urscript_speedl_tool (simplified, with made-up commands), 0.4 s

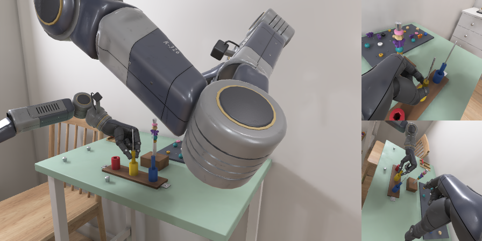R 62 150 626, -11 99 13, -63 -17 76, 72, tips 15 -12 123, 15 106 124, 6 44 74, -10 40 67, -21 39 59. L -141 320 768, 36 71 -61, -86 0 -51, 0, tips 15 -36 124, 16 -56 125, 7 -45 63, -10 -41 56, -22 -42 51. Base. Camera 391, 1 26 97, 100 -2 0

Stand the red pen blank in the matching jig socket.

right: speedl(in_tool([0.001, 0.000, -0.001, 0.00, 0.00, 0.00]), a=5)
right: rq_move(64)
right: set_thumb([0.000, 0.000, 0.000])
right: set_index([0.000, 0.000, 0.000])
right: set_middle([0.000, 0.000, 0.000])
right: set_ring([0.000, 0.000, 0.000])
right: set_little([0.000, 0.000, 0.000])
left: speedl(in_tool([0.004, 0.000, -0.005, 0.00, 0.00, 0.00]), a=5)
left: rq_move(255)
left: set_thumb([0.000, 0.000, 0.000])
left: set_index([0.000, 0.000, 0.000])
left: set_middle([0.000, 0.000, 0.000])
left: set_ring([0.001, -0.004, -0.002])
left: set_little([0.000, 0.000, 0.000])
set_base([0.000, 0.000, 0.000])
